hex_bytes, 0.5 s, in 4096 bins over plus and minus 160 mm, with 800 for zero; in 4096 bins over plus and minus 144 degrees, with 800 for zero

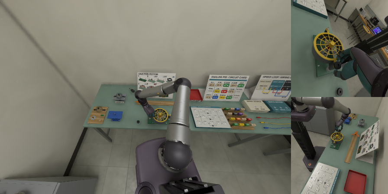R 45 823 442, 0 100 1, 75 1 -66, 35, tips 15 22 125, 24 72 126, 6 72 125, -10 40 66, -21 39 60. Base. Head -10 52. Camera 940, 0 79 61, 100 0 0

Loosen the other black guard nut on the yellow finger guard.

800800800801802B6CA31800800800800800800800800800800800800800800800800800800800800
